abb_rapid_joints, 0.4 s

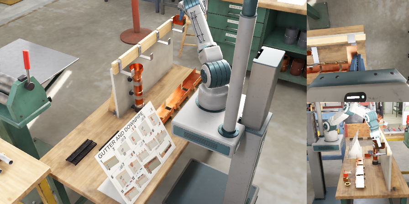R joints 42 56 -31 47 40 75 -67, 523 -547 404, 28 0 -96, -1 -100 0, 1. Torso joints 601. Base. Camera -312 1072 1211, 43 -64 -64, -85 -53 -4
MoveAbsJ [42.1,56.0,-30.7,47.5,40.3,75.1,-67.0], vmax, fine, tool0;
g_MoveTo 1.3;
Set_torso [600.5];
Set_base [0.0,0.0,0.0];

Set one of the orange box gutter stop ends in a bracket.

MoveAbsJ [41.9,56.0,-30.6,47.6,40.4,74.5,-66.9], vmax, fine, tool0;
g_MoveTo 0.0;
